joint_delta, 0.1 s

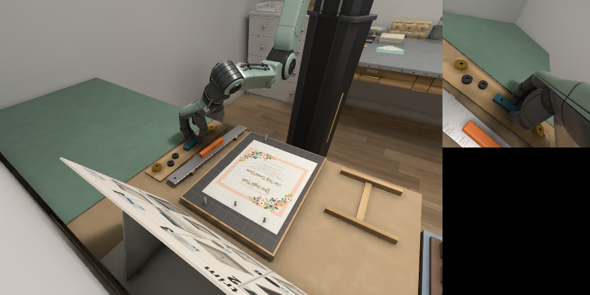R joints -29 15 91 -38 -100 77, 583 136 27, 0 0 -100, 54 -84 0, 14, tips 20 40 148, 31 73 150, 8 73 149, -13 49 74. Torso joints 666. Base. Camera 749 751 476, -31 -72 -62, -91 41 -4

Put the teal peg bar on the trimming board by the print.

R500502509499491493486t503522492i499488496m500488495r500500498 B500500500
